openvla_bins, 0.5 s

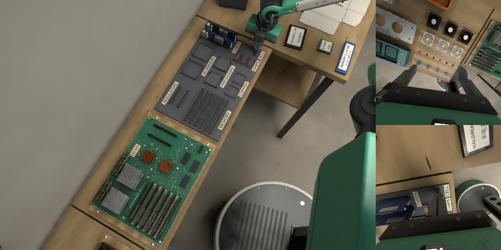R 255 -290 1122, 1 35 94, 88 45 -17, 2. L -169 447 642, 1 35 94, 27 -90 33, 110. Base. Camera 981, 0 -35 -94

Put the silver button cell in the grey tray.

128 133 140 128 128 128 0 128 128 128 128 128 128 255 128 128 128
